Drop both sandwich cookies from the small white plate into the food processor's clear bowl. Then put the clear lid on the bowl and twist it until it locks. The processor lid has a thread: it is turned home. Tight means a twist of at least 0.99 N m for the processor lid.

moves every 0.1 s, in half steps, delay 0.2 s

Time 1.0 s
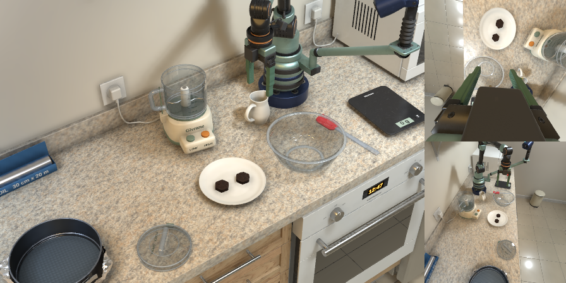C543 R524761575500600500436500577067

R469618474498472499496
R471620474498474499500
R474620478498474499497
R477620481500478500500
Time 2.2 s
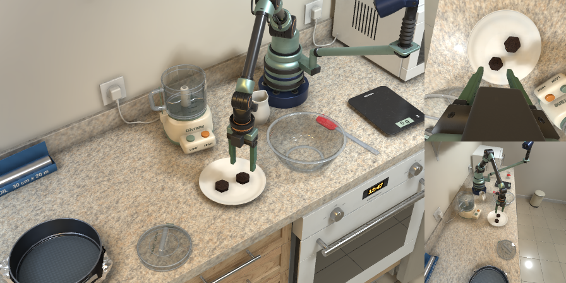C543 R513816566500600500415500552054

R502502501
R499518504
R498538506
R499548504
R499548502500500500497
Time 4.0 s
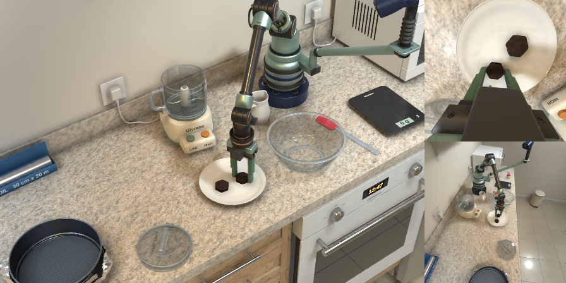C543 R512829567500600500415500552043

R488416508
R481394516500502500500
R471382527500504500500
R462384539503506499500
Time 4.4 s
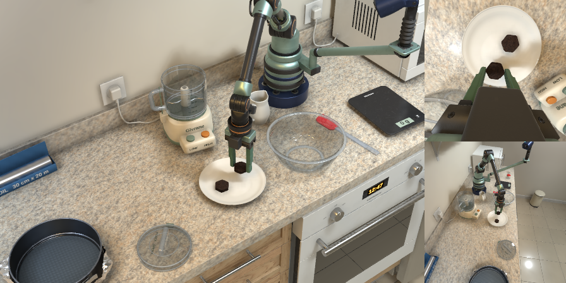C543 R510813569500600499415500553043

R453394551503510499500
R448400559500512500500
R446408570500514500500
R443416579501516498500
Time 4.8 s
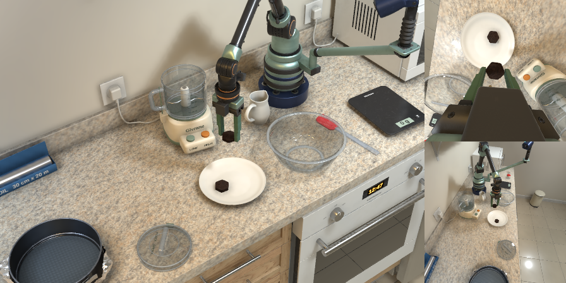C543 R501790579500600500419500559043

R444426588501518498500
R445434595501520498500
R449444603501524498500
R455454609500526500500
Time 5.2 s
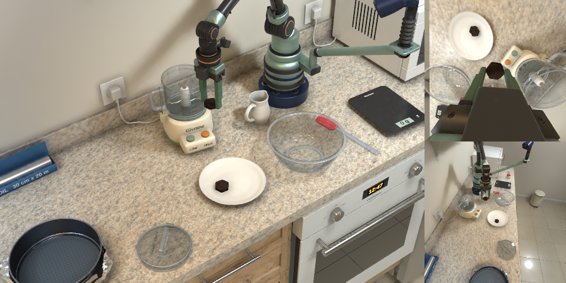C543 R489774597500600500427500568043

R462470618500528500500
R468486618501530498500
R479514601501528498500
R488540577500522500500
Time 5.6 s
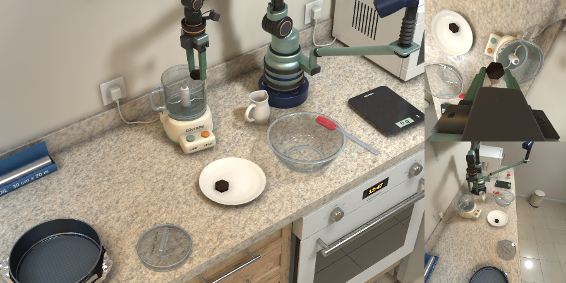C543 R480767624500600500445500583043

R495560543500514500500
R498568516
R499564502
R500552500500500500509
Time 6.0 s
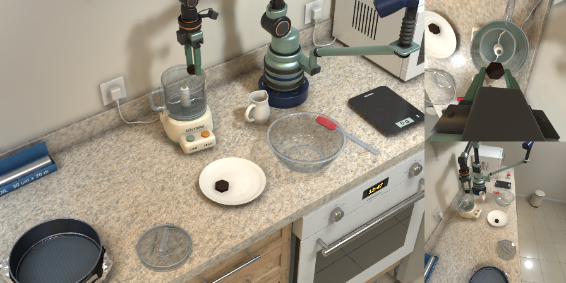C543 R479777632500600500452500588043

R500530500
R500510500
hold
hold
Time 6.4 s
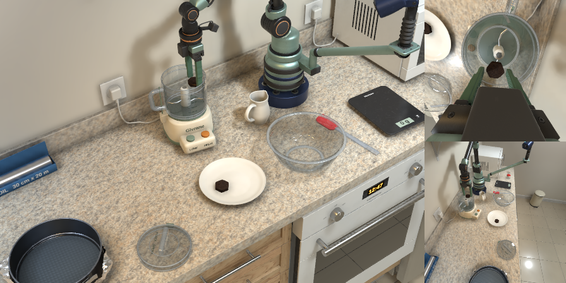C543 R479785632500600500452500588052

hold
hold
hold
R500474500
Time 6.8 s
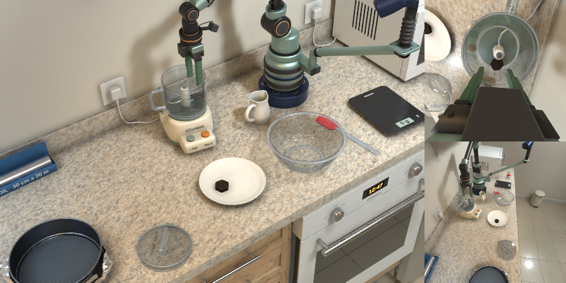C543 R479784632500600500452500588052

R500448496
R496434477500494500500
R494438453500488500500
R495460417500478500500
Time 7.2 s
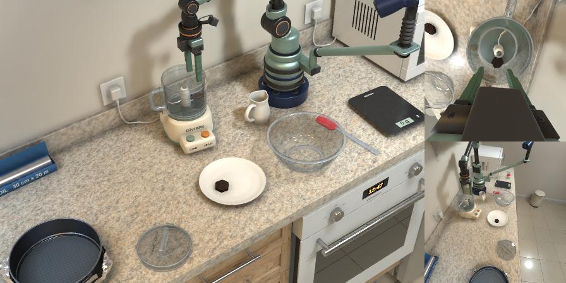C543 R479776630500600500451500587052

R498488386501472498500
R505512372500468500500
R512528370500470500500
R522542374499470502500
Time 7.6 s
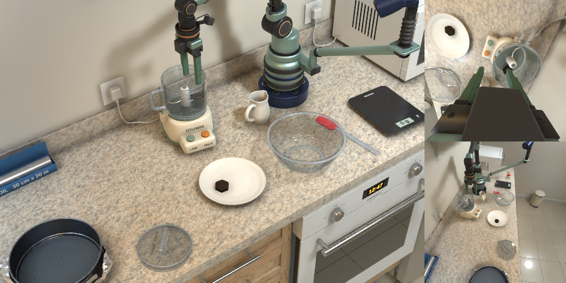C543 R478771608500600500435500576052

R529552378499472502500
R537562384497474501500
R541570391499474502500
R544582401497476501500
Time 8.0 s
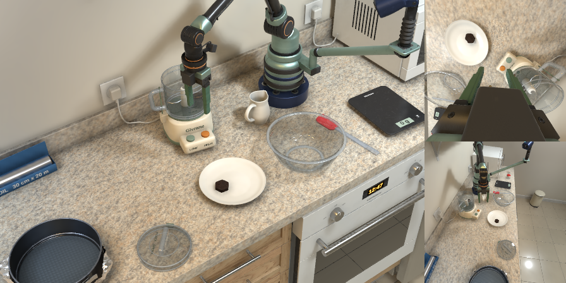C543 R484781583501600501421500561052

R544592410497480501503
R540604427497484501500
R532610444499486502500
R521598467
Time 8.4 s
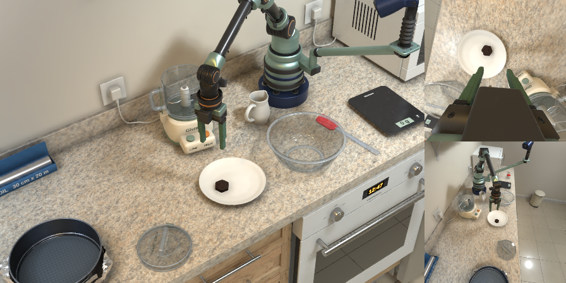C543 R494800564500600501413500549055

R510572485
R504540495
R501514498500498500500
hold
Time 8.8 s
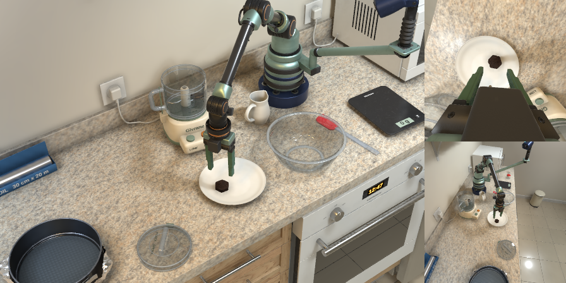C543 R497816559500600500411500546055

hold
hold
R500522500
R500544500
R499552502
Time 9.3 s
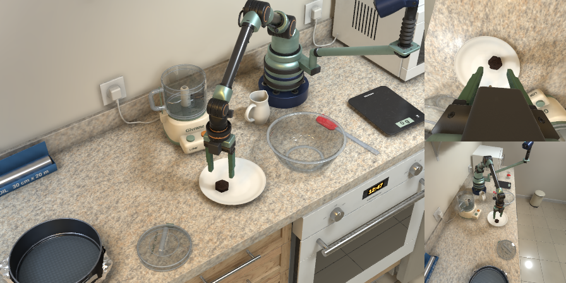C543 R496817559500600500411500545055

R498548499499500502497
R500540500
R500532500500500500496
R500518500500500500497
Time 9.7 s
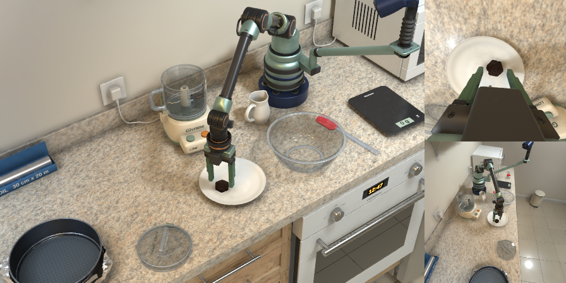C543 R496827559500600500411500545052

R500506500
R500500500500500500497
hold
R500500500500500500497
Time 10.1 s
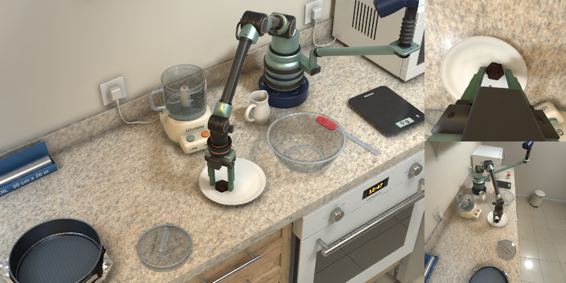C543 R496830559500600500411500545046

hold
R500500500500500500497
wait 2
R499476502500502500500
R496448505
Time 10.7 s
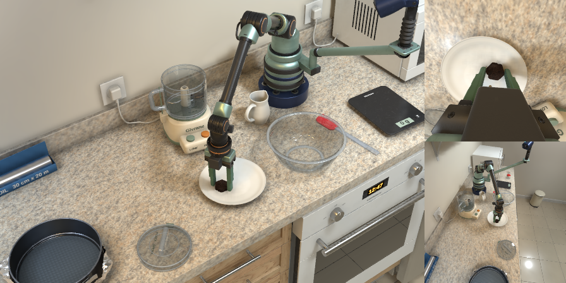C543 R496830559500600500411500545043

R484418515500504500500
R472398528500508500500
R464390540500512500500
R456394550500516500500
